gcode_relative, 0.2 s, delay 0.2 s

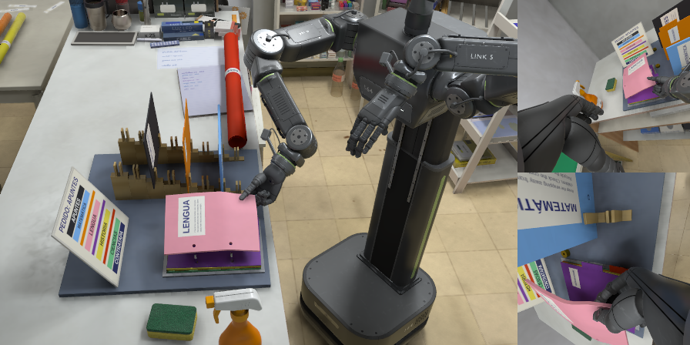R 642 45 107, 98 19 5, 9 -16 -98, 0, tips 12 33 104, 20 44 105, 6 45 105, -9 35 47, -18 35 43. L 443 223 306, 0 0 -100, -100 0 0, 81, tips 13 10 103, 18 -89 104, 3 -90 105, -11 -90 102, -24 -88 86. Base. Camera 1166 801 990, -45 -60 -66, -80 59 1

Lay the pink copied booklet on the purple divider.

T1 G91 G1 X0.2 Y0.9 Z-6.3
